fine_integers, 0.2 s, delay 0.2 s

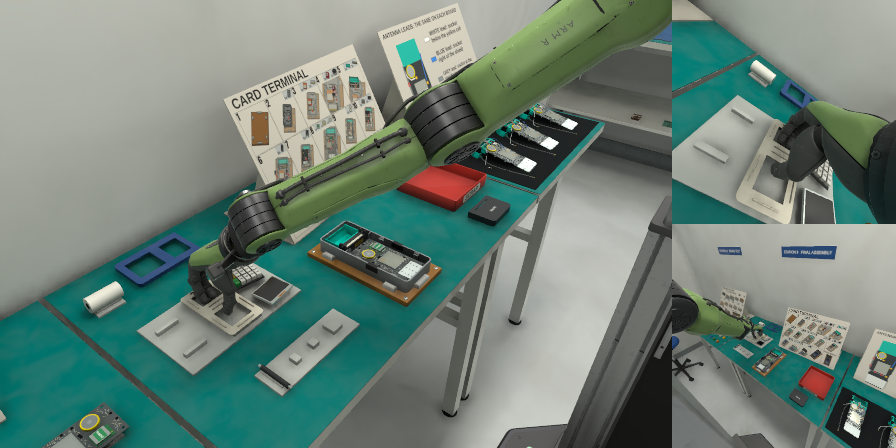R 430 -639 839, 0 1 -100, 1 -100 -1, 33, tips 15 23 125, 24 71 125, 6 71 125, -10 40 66. Base. Camera 804 -78 1443, -63 -52 -57, -64 77 0
43039,-63903,83889,-31357,-192,17,3314,1523,2294,12458,2363,7078,12516,646,7137,12538,-996,4003,6595,0,0,0

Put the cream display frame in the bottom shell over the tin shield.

43018,-63911,83853,-31370,-181,35,860,1530,3016,12463,2366,6485,12520,646,6457,12545,-994,4001,6526,4,1,-2
